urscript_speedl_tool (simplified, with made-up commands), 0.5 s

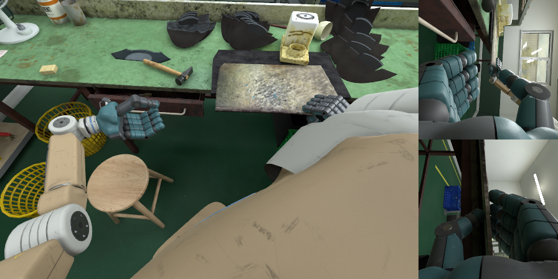R 403 501 457, -65 -12 75, 8 -99 -8, 5, tips 0 -21 180, 43 11 184, 14 11 184, -14 11 184, -43 11 184. L -205 482 412, 90 15 41, 14 -99 6, 43, tips 0 36 180, 43 -33 184, 14 -33 184, -14 -33 184, -43 -33 184. Camera 1269, 0 85 52, 100 0 0

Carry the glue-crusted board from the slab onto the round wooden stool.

right: speedl(in_tool([0.043, 0.009, -0.005, 0.01, 0.32, 0.04]), a=5)
right: rq_move(255)
right: set_thumb([0.000, 0.036, -0.018])
right: set_index([0.000, -0.017, -0.007])
right: set_middle([0.000, -0.017, -0.007])
right: set_ring([0.000, -0.017, -0.007])
right: set_little([0.000, -0.017, -0.007])
left: speedl(in_tool([0.003, -0.001, 0.002, 0.00, 0.00, 0.00]), a=5)
left: rq_move(184)
left: set_thumb([0.000, 0.000, 0.000])
left: set_index([0.000, 0.000, 0.000])
left: set_middle([0.000, 0.000, 0.000])
left: set_ring([0.000, 0.000, 0.000])
left: set_little([0.000, 0.000, 0.000])
